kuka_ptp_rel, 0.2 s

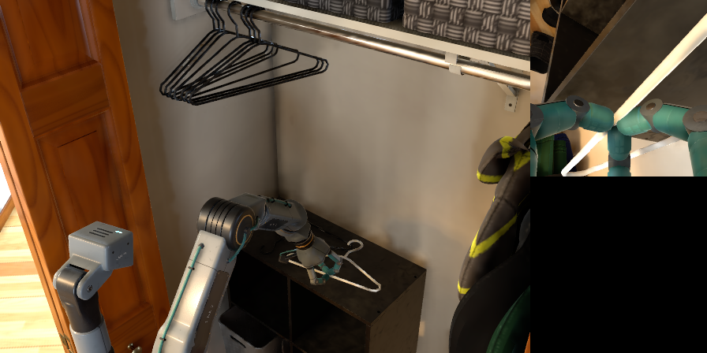R joints 77 38 90 -45 45 18, 110 -619 979, -27 -36 -89, 18 -93 32, 1, tips 0 -13 132, 6 4 132, -5 4 132. Torso joints 518. Camera -693 402 2158, 60 -59 -54, -72 -69 -5

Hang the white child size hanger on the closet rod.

PTP_REL {A1 0.23, A2 -0.41, A3 -4.28, A4 1.40, A5 4.64, A6 -5.20}
GRIP(0.0)
